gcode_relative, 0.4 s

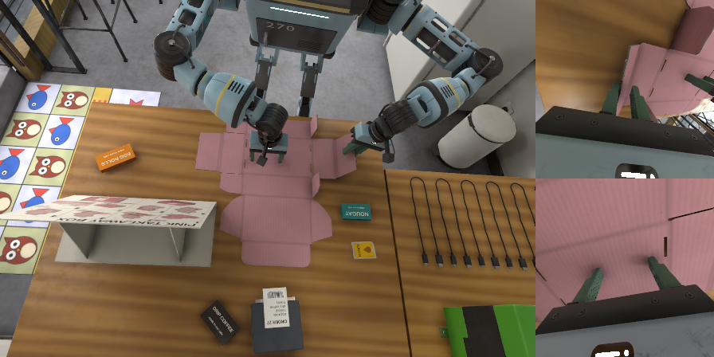R 509 -25 15, 0 0 -100, 12 -99 0, 79. L 461 236 64, 4 -33 -94, 11 -94 34, 21. Base. Camera 984 -17 889, -42 1 -91, -15 99 8

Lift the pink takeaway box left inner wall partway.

T1 G91 G1 X0.0 Y0.0 Z0.0 A0.0 B0.0 C0.0 S80.0
T2 G91 G1 X0.0 Y0.0 Z0.0 A0.0 B0.0 C0.0 S0.1
